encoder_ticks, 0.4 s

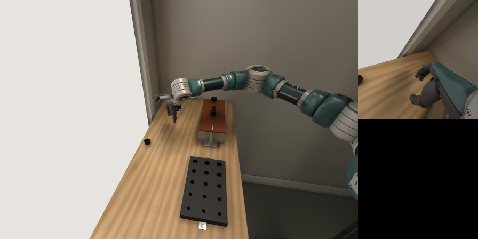R joints 96 55 -98 75 -123 87 -91, 631 -445 950, -1 -1 -100, 37 -93 1, 47, tips 15 16 124, 24 78 125, 6 78 125, -10 40 66, -21 39 59. Torso joints 640. Base. Camera 545 248 1439, 6 -81 -59, -100 -6 -1
3140,2677,930,2900,643,3040,1009,47,15,16,124,24,78,125,6,78,125,-10,40,66,-21,39,59,640,0,0,2048

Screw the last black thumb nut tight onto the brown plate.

3094,2525,937,2727,647,2929,915,47,15,15,124,24,78,125,6,77,125,-10,40,66,-21,39,59,640,0,0,2048
